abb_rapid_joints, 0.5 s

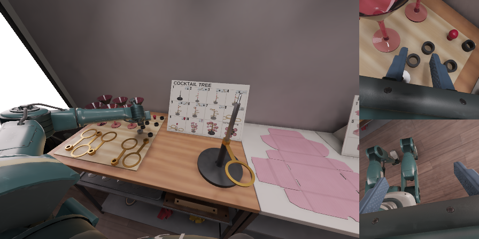R joints 145 72 -96 139 -43 106 -107, 215 -250 306, 0 0 -100, 0 -100 0, 110. L joints 81 70 -97 96 -145 64 88, 556 503 82, 56 49 -67, 66 -75 1, 38. Torso joints 330. Base. Head 25 34. Camera 109 38 496, 75 35 -56, 43 -90 0
T_ROB_R: MoveAbsJ [144.9,71.9,-96.5,138.8,-43.3,106.0,-107.2], vmax, fine, tool0;
T_ROB_R: g_MoveTo 110.0;
T_ROB_L: MoveAbsJ [81.0,70.0,-97.5,96.1,-145.3,63.5,87.8], vmax, fine, tool0;
T_ROB_L: g_MoveTo 38.0;
Set_torso [329.5];
Set_base [0.0,0.0,0.0];
Set_head [25.2,34.4];

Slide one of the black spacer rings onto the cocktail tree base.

T_ROB_L: MoveAbsJ [76.1,67.6,-98.3,90.8,-148.8,58.5,91.3], vmax, fine, tool0;
Set_base [-0.1,0.2,0.0];
